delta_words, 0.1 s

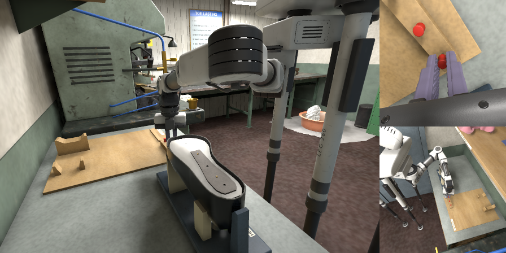R -78 313 681, 0 100 0, 100 0 4, 11. Base. Camera 366, -1 34 94, 100 3 0

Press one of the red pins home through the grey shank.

R right 1 up 27 near 3 close 11 B500500500
